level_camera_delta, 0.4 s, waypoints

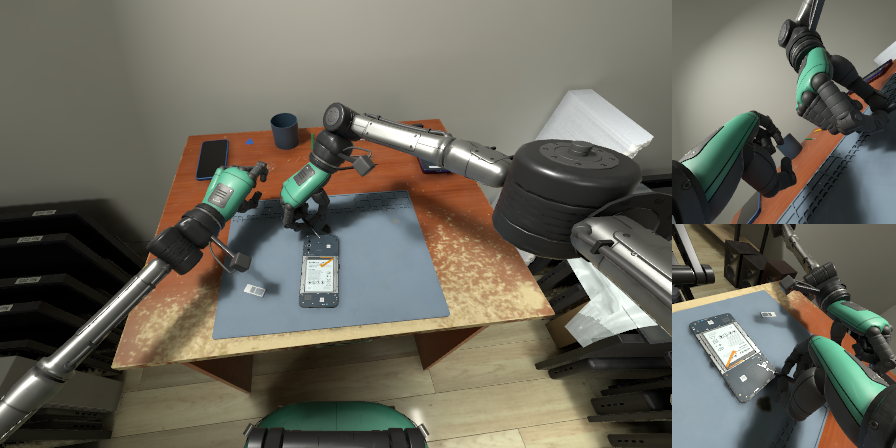R -59 473 348, 6 99 -16, -90 -1 -43, 0, tips 18 35 106, 19 54 107, 6 44 68, -10 41 61, -21 40 55. L -160 433 430, 24 63 73, -37 76 -53, 10, tips 17 -29 107, 18 -65 108, 7 -44 74, -10 -41 65, -21 -40 59. Base. Head 0 44. Camera 1258, 0 80 60, 100 0 0

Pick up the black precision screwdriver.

R500497499500500500501t500501500i500499499m500500500r500500501l500500500 L500500500500500500499t500499499i500500500m500500500r500500500l500500500 B500500500 E500500
